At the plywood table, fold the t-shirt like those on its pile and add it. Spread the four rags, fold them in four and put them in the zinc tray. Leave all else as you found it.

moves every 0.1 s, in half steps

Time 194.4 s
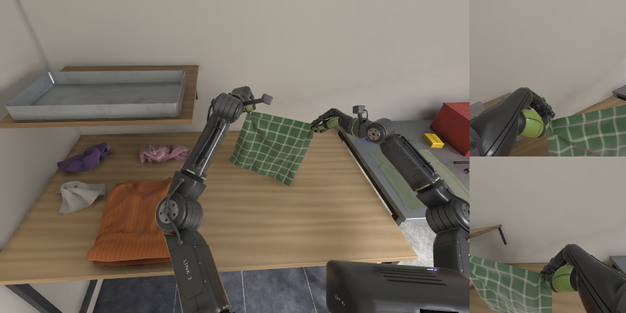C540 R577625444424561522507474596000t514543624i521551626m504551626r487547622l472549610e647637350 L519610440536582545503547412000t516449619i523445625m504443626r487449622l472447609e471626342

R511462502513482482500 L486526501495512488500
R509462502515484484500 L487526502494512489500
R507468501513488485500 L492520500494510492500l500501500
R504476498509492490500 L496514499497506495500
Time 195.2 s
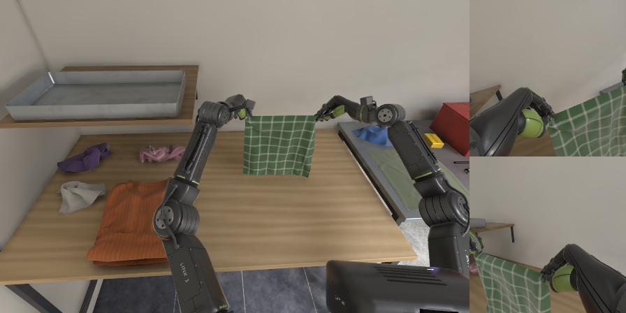C540 R580616445430569520490462592000t514544624i521551626m504551626r487547622l472549610e641632352 L517616441548580537498543410000t516448619i523445625m504443626r487449622l472448609e469631342

hold
hold
L501498499500502500500
L503498497
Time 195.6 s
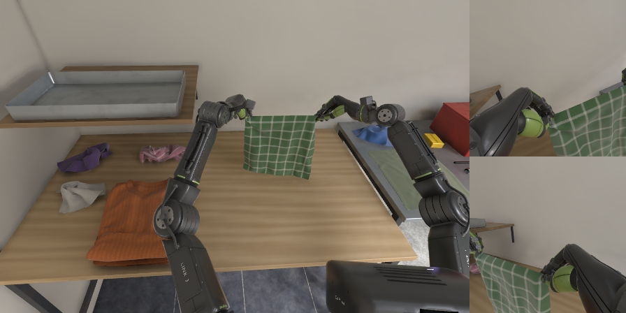C540 R580616445430569520490462592000t514544624i521551626m504551626r487547622l472549610e641632352 L517616441548580536498543410000t516448619i523445625m504443626r487449622l472448609e469631343

L501498496500500500500
hold
hold
hold
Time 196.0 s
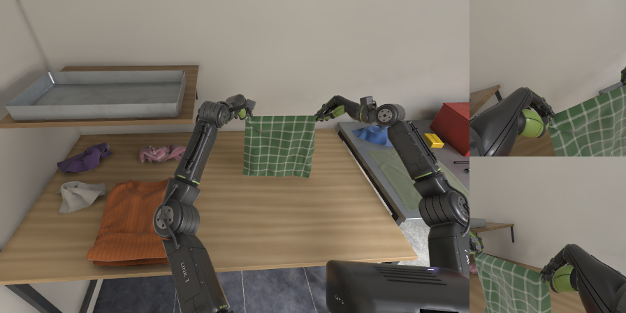C540 R580616445430569520490462592000t514544624i521551626m504551626r487547622l472549610e641632352 L517616441548580536498542409000t516448619i523445625m504443626r487449622l472448609e469631343

hold
hold
hold
hold
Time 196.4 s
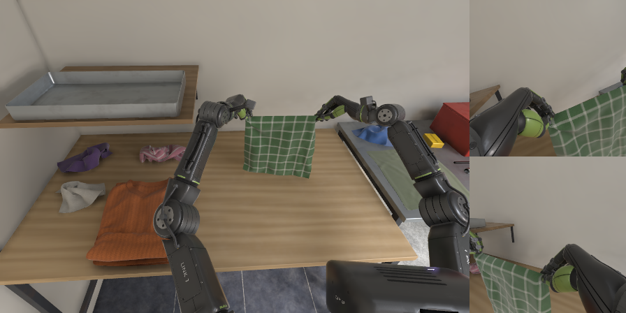C540 R580616445430569520490462592000t514544624i521551626m504551626r487547622l472549610e641632352 L517617441548580536498542409000t516448619i523445625m504443626r487449622l472448609e469631343

hold
hold
hold
hold
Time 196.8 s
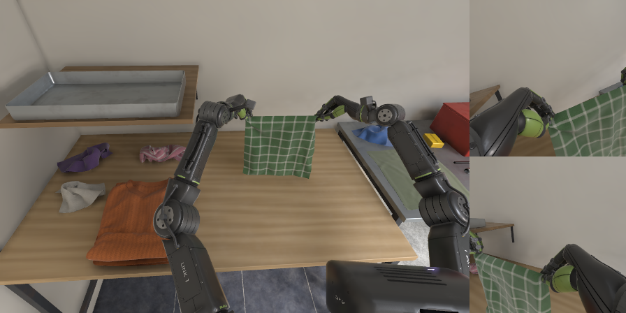C540 R580616445430569520490462592000t514544624i521551626m504551626r487547622l472549610e641632352 L517616441548580536498542409000t516448619i523445625m504443626r487449622l472448609e469631343

hold
hold
hold
hold
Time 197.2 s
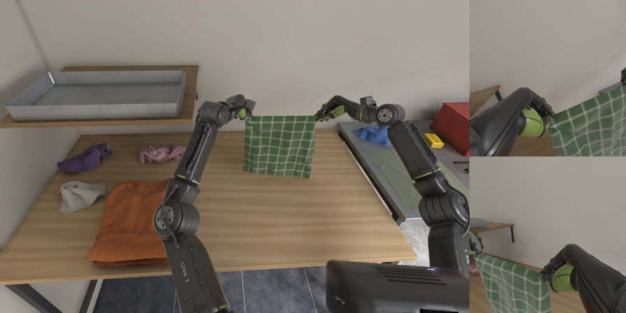C540 R580616445430569520490462592000t514544624i521551626m504551626r487547622l472549610e641632352 L517616441548580536498542409000t516448619i523445625m504443626r487449622l472448609e469631343

R501498499 L501498499
R509500505502500494500 L507500507500502494500
R519504512506500490500e493488502 L515506513499504489500
R530514511509502484500 L525518514499506489500
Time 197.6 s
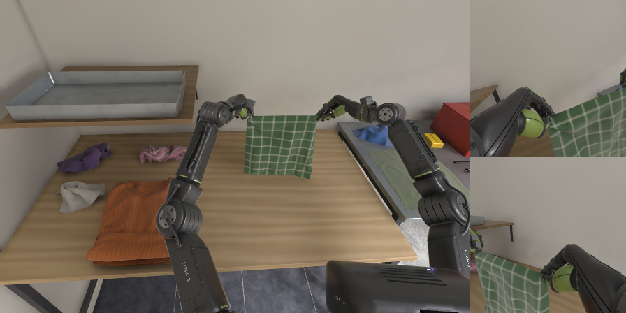C540 R581617447433571522488461591000t514544624i521551626m504551626r487547622l472549610e641631352 L519617443552578535498542409000t516448619i523445625m504443626r487449622l472448609e471632344

R537526503511504478500 L534530506501506490500
R532536485509506478500 L533538487501500501500e484524497
R521542468505506483500 L524542467501496511500
R510542453502504486500 L514542454501496514500
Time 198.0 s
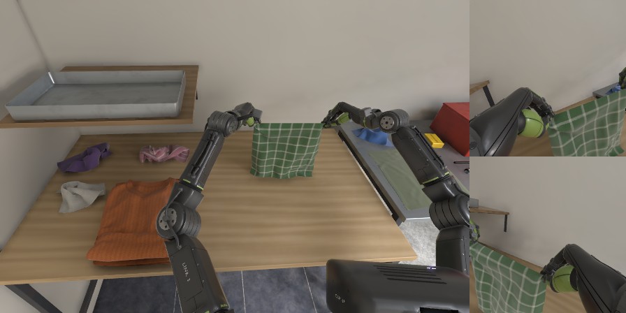C540 R589625445445578529486457589000t514544624i521551626m504552626r487547622l472549610e649633349 L525625441552578535497542409000t516448619i523445625m504443626r487449622l472448609e468637343

R504542450501500487500 L508544451499498513500
R503542452499500489500 L506544452498500511500
R501542450498500490500 L506542452496502510500
R501540448497500492500 L505540449498502509500
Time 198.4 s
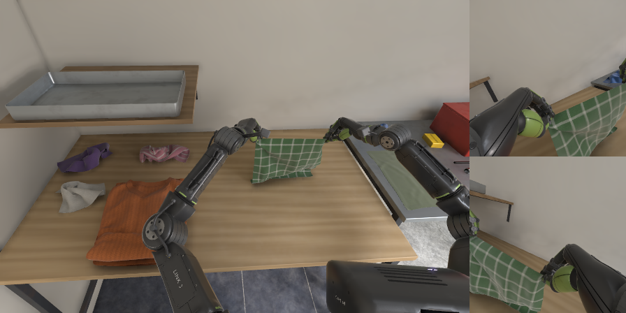C540 R590635435452583529483459589000t514544624i521551626m504552626r487547622l472549610e659637343 L527635431544583535494541409000t516448619i523445625m504443626r487449622l472448609e460642339

R502536446497498492500 L504538447498500509500
R502538446500498492500 L502540446496500507500
R501540448500498492500 L504538447496500507500e473508479
R500540449498500490500e530506473 L503540449496502510500
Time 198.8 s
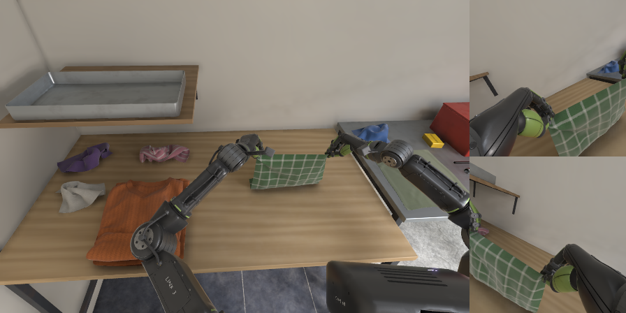C540 R590644424457586528480460590000t514544624i521551626m504552626r487547622l472549610e666641337 L527644420539586534492540409000t516448619i523445625m504443626r487449622l472448609e453645335

R501538448498500490500e525498474 L503540449496502510500e476510484
R500534449500498492500e525500474 L504536450498500509500
R501546450498498490500 L504548450498500509500
R501540450501500490500 L506540452499502510500
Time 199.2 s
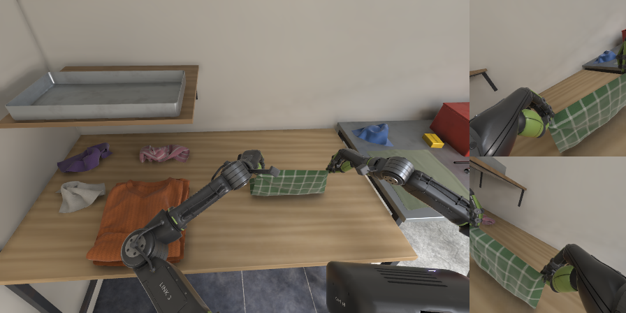C540 R591653413463589528478462590000t514544624i521551626m504552626r487547622l472549610e672641332 L528654409533588532489538408000t516448619i523445625m504443626r487449622l472448609e449647331

R500542449499500489500 L504544450499502510500
R501542450498498490500 L506542452499500510500
R501542450500498492500 L503544452496500510500
R502544453501500490500 L504542453498502511500
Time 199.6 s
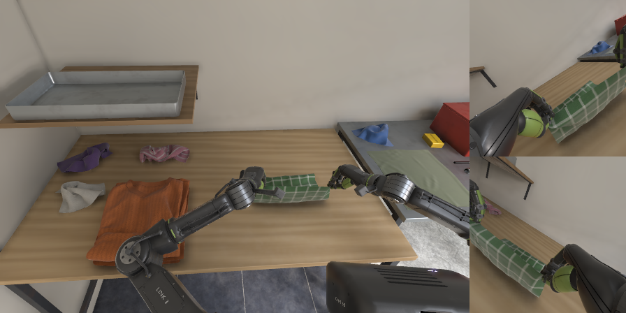C540 R591663403469591528475464590000t513544624i521551626m504552626r487547622l472549610e676644327 L529663399527591532486536408000t516448619i523445625m504443626r487449622l472448609e446651328

R502544453501500490500 L504544453499502510500
R500544452501498490500 L504546453499500510500
R500546455501498490500 L503546454499500510500
R502546456501500490500 L504548456500500508500
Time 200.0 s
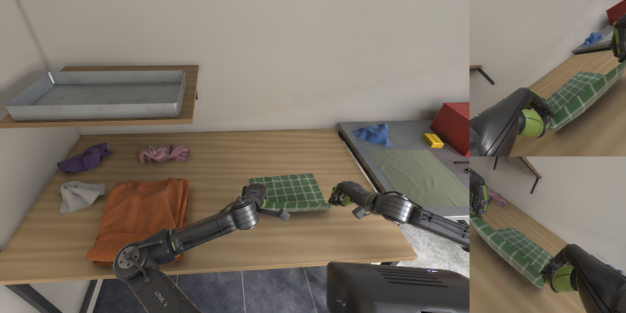C540 R592674393476593529472465589000t513544624i521551626m504552626r487547622l472549610e679647323 L529674389520593531483535408000t516448619i523445625m504443626r487449622l472448609e444654326

R502548456501502490500 L503550457499500507500e498514493
R499550456500502492500 L505550459500498508500e500514497
R499548459501502493500 L503548460500496508500
R501540469502502494500 L505542467500498506500
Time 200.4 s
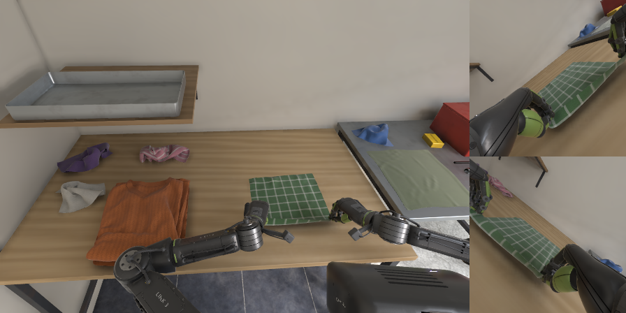C540 R592685384483594530471466590000t513545624i521551626m504552626r487547622l472549610e680651320 L530685381514594532483534408000t516448619i523445625m504443626r487449622l472448609e444658325

R500528479503504497500e503504497 L501528477500498506500
R499514489501502499500 L499514489
hold
L500500500500500500500
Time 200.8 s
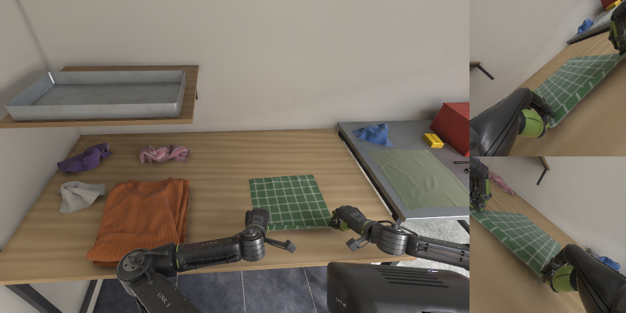C540 R593689382484594531472466590000t513545624i521551626m504552626r487547622l472549610e680652320 L530689378511594532483534408000t516448619i523445625m504443626r487449622l472448609e444661325

hold
L500498497
hold
hold
Rt505525488i498483493m500491495r500501500l500501500 Lt502489495i498514495m501508496l500499500
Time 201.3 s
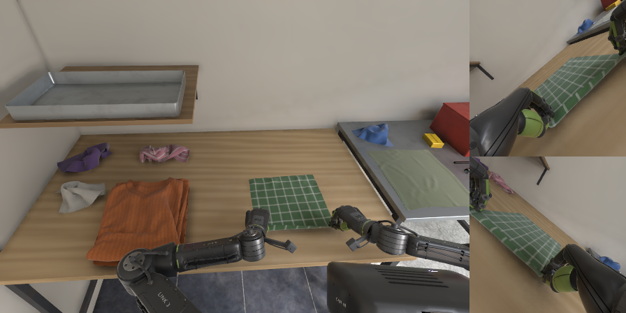C540 R593689382485594531472466590000t513545624i521551626m504552626r487547622l472549610e680652320 L530689378511594532483534408000t516448619i523445625m504443626r487449622l472448609e445661325

Rt503512495i499491496m500495497r500503500l500503500 Lt501501501i498506498m501503498r500496500l500495500
R500498497t502494500i500505500m500505499r500511500l500511500 Lt499514505i499499500m500499499r500493500l500494500
R500498497499500499500t502494501i500504500m501502499r500505500l500507500 L500498497t499516505i499498500r500493500l500494500
R501498496t503488500i499513500m501510499r501507499l500509500 L498498496497500500500t499522505i499494500m500494500r500492500l500494500
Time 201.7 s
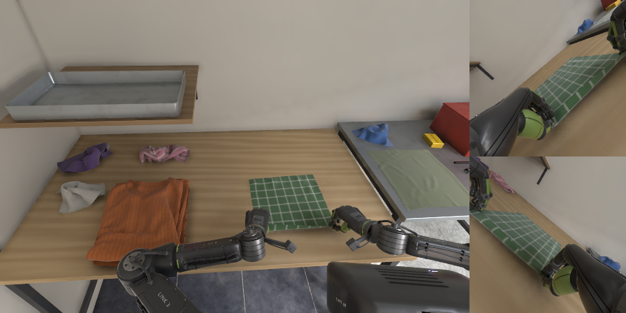C540 R593689382485594530471466590000t513538624i521552626m504555625r487554622l472558610e680652320 L530689378511594532483534407004t515461624i522443625m504442625r487442622l472441609e445661325

R500496494499500499500t504493501i500513500m500504500r500503500l500501500 L500496494t500509502i499497500m500498500r500497500l500496500
R501496493496500499500t502489500i500509496m500510500r500511500l501507500 L498496496497500500500t500508500i499493500m500494500r500493500l500492500
R501496493t500498500i500502499m500502500r500505500l501504500 L498496493497500500500t500500499i500498500m500499500r500498500l500497500
R502494491496502499500t499494500i500506500m500507500r500509500l500510500 L498494490496500502500t500506500i500493500m500493500r500493500l500492500
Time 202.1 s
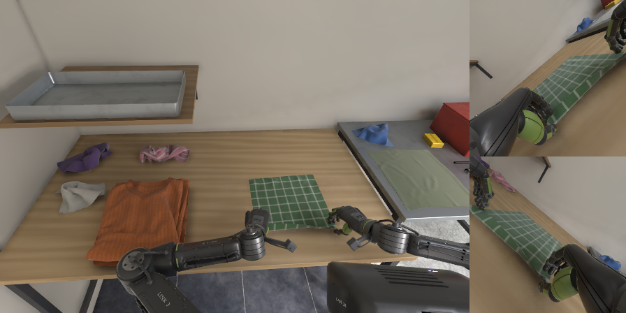C540 R593689380486595528471469591019t516529624i521563625m504564625r488563621l473564610e681651320 L530689377511595530483531407018t515470624i521437625m504437625r487436622l472435609e444660325

R502490489494502498500t499498500i500503501m500503500r500504500l500505500 L498490487496498502500t500501500i500498500m500498500r500498500l500498500
R503482487494504495500t499493500i500507500m500507500r500508500l500508499 L498482485493496502500t500507500i500493500m500492500r500493500l500493500
R506476484494506495500t500498500i500502500m500502500r500502500l500502499 L496474483492494503500t500501500i500498500m500498500r500498500l500499500
R502466491491506495500t500495500i500506500m500505500r500506500l500506500 L497466492490494505500t500506500i500494500m500494500r500494500l500494500
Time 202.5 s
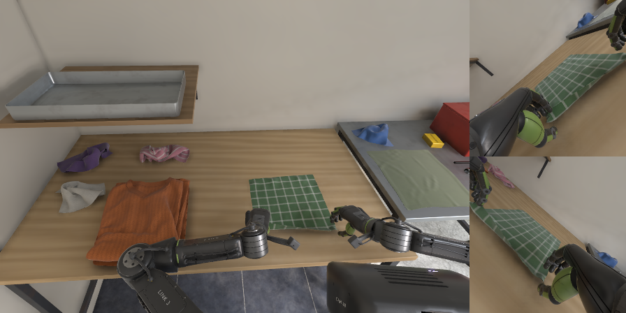C540 R594685377489597524474474593030t515524625i521569625m504570625r487570621l472571609e680649321 L529685373508597525485526405029t515475624i521431625m504431625r487431622l472429609e445657326

R500460506490506494500t500498500i500502500m500502500r500502500l500502500 L496460504489494506500t500502500i500498500m500499500r500498500l500498500
R498458517490504494500t500496500i500504500m500504500r500504500l500504500 L497458516489494503500t500505500i500496500m500496500r500496500l500495500
R497458521491504495500t500498500i500502500m500502500 L499458523492496503500t500502500i500499500m500499500r500499500l500498500
R497460524494504495500t500497500m500502500r500502500 L499460526492498503500t500503500i500497500m500497500r500497500l500497500
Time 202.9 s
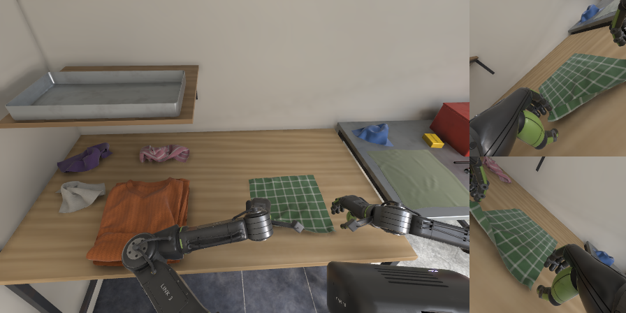C540 R594676381494598517476482595038t515521625i521574625m504574625r487574622l472576609e677644326 L529676377504598518488518402037t515479624i521427626m504427625r487427622l472424609e449651330

R497460527494502495500l500501500 L499460526492498503500
R496466523496502496500t500499500 L499466523495498503500i500499500e512474513
R495474517497502497500 L499474516497498503500
R499484510 L500484508
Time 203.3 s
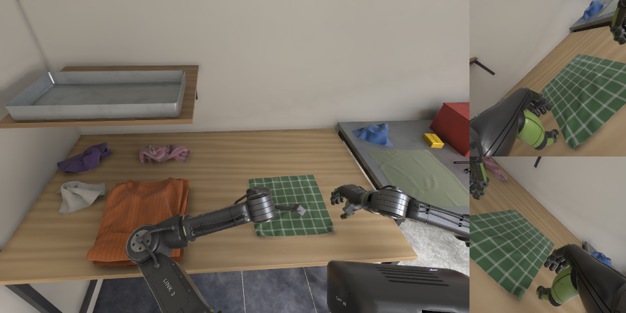C540 R594670386497599514477486596040t515519624i521574625m504574625r487574622l472576609e673640330 L528670381502599514489514402040t515480624i521426626m504426625r487425622l472423609e452646333

L500494503
R500496497500500500500
hold
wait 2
R499500499
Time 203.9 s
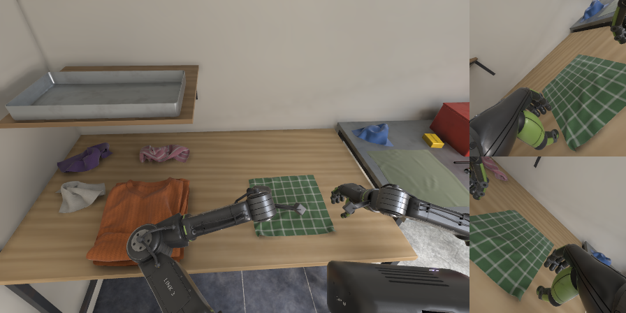C540 R594670386497599514477486596040t515519624i521574625m504574625r487574622l472576609e673640330 L529670382502599514489514402040t515480624i521426626m504426625r487425622l472423609e452646334

L499500499
R499500499
L499498499
hold
hold
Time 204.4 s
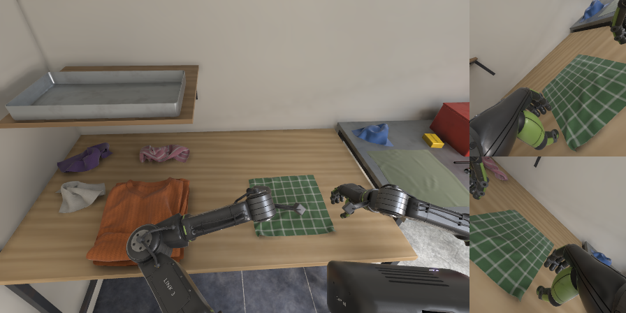C540 R594670386497599514477486596040t515519624i521574625m504574625r487574622l472576609e673640331 L528670382502599514489514402040t515480624i521426626m504426625r487425622l472423609e452646333

R498500517 L498500517499498499500
R495502541499500499500 L497502537497498500500r500501500
R493506566496502499500 L496506558496498502500
R489508581496502499500 L494508573496496502500m500501500l500501500
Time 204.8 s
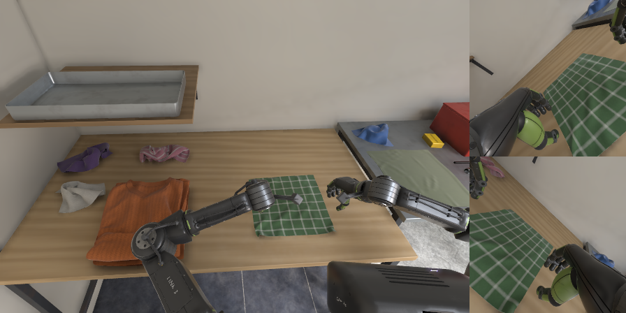C540 R593671396497599511477488597040t515519624i521574625m504574625r487574622l472576609e669641334 L528671392501599511490511401040t515480624i521426626m504426625r487426622l472423609e454647335

R488510589496500499500e457496539 L495510581496494499500
R490510590496500499500 L495510581496494499500e531500522
R491508588496502499500 L493510580496496502500e533496524
R491512588496502499500t500502500r500499500l500499500 L495510581497496500500t500499500i500501500e538498526
